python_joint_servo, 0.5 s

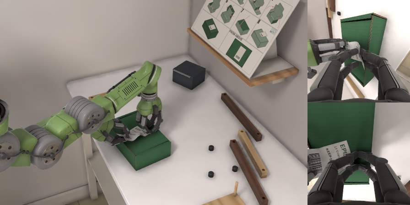R joints -18 53 29 14 40 -119 58, 667 -10 87, 0 0 -100, 100 0 0, 0, tips 18 -5 144, 18 3 145, -18 3 144, -18 -6 144. L joints -37 -14 46 92 3 -100 62, 549 -9 105, 74 2 -67, -67 -1 -74, 0, tips 18 6 147, 18 -8 147, -18 -5 146, -18 21 146. Torso joints 688. Base. Camera 25 -1073 1125, 43 68 -59, 85 -53 0
right.servo_j([-0.309, 0.933, 0.510, 0.248, 0.707, -2.079, 1.015])
right.gripper.move(0.000)
right.move_thumb(0.018, -0.005, 0.144)
right.move_index(0.018, 0.003, 0.145)
right.move_middle(-0.018, 0.003, 0.144)
right.move_ring(-0.018, -0.006, 0.144)
left.servo_j([-0.644, -0.251, 0.796, 1.607, 0.053, -1.740, 1.080])
left.gripper.move(0.000)
left.move_thumb(0.018, 0.006, 0.147)
left.move_index(0.018, -0.008, 0.147)
left.move_middle(-0.018, -0.005, 0.146)
left.move_ring(-0.018, 0.021, 0.146)
torso.move(0.688)
base.move(0.000, 0.000, 0.000)

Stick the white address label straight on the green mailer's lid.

right.servo_j([-0.308, 0.941, 0.516, 0.237, 0.711, -2.091, 1.019])
right.move_thumb(0.018, 0.022, 0.126)
right.move_index(0.018, -0.036, 0.115)
right.move_middle(-0.018, -0.034, 0.114)
right.move_ring(-0.018, 0.034, 0.115)
left.servo_j([-0.652, -0.258, 0.794, 1.619, 0.032, -1.727, 1.079])
left.move_thumb(0.018, 0.000, 0.144)
left.move_index(0.018, -0.001, 0.144)
left.move_middle(-0.018, -0.002, 0.145)
left.move_ring(-0.018, 0.018, 0.146)
